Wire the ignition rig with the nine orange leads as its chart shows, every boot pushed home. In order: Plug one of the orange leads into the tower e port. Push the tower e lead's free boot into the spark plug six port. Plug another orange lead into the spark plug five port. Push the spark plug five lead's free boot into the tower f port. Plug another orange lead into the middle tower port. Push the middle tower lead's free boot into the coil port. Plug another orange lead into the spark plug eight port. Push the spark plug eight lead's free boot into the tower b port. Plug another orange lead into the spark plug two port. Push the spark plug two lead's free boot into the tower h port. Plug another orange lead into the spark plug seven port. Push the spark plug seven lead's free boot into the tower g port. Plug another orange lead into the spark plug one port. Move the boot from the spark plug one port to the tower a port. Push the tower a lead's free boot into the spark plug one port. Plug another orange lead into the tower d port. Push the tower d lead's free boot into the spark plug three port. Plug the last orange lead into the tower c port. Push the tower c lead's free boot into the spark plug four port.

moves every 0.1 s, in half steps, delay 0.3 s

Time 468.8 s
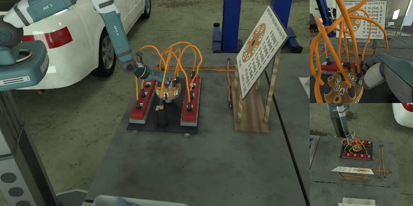C533 R503669549525577559592502460002t515535624i516560625m507545563e439546520

hold
R500504500
hold
hold
R500510500t504529487i505471486
R501514499t504528488i505472487
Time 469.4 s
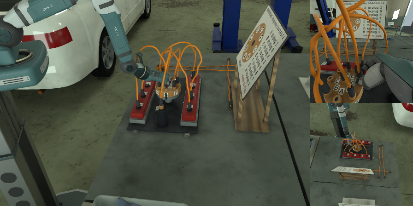C533 R503670549525577559592501460002t515535624i516560625m507545563e439547520

R501514499
R499514499t503527488i504473487
R497516500t502526489
R497518500
R497520500i504474487
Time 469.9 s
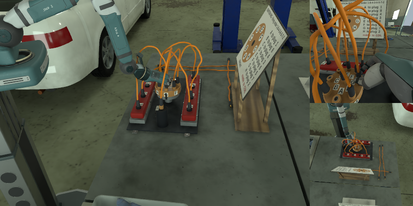C533 R503671549525577559592501460002t517535624i517560625m507545563e440548520

R497520500
R500516500
hold
hold
R499506501t500513495i501486495
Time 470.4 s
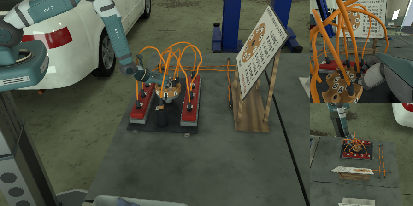C533 R503672549525576559592501460002t517535624i517560625m507545563e440549520

R499500501t499500500i500499500
R500500500t500498500i500502500
Rt501496500i501504500
R500500500t500492500i500506500m500500502
Rt499492500i499507500m500500506
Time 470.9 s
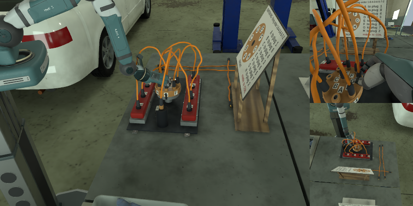C533 R503672549525577559592501460003t516535624i516561625m507545563e440549520

Rt499495500i499503500m500498507
Rm500499507
Rt499500500m499500505
Rt499500501m500500502
R499500499m500500502
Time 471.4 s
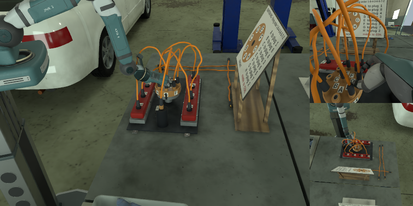C533 R503672549525577559592502460015t516526624i516568625m507543569e440549520

R494494489499502501500m500500502
R489488479499504504500
R481478464496506507500
R475470450495506512500
R470464441491506519500
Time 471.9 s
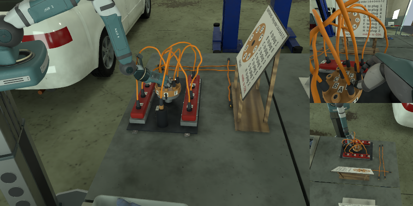C533 R503672549525577559591502459015t515526625i516568625m507543573e440548520

R465462437490506526500
R463464434489506530500
R461466433488506532500
R460470437489504533500
R463474442490504532500
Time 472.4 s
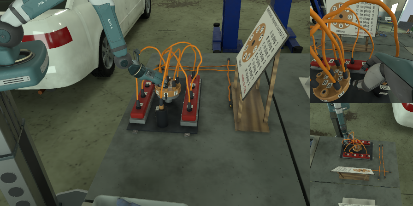C533 R496664536517583553588511454015t515526625i516568625m506543574e435535513

R469480453491502525500
R478484467495500517500
R488490481496500510500
hold
hold
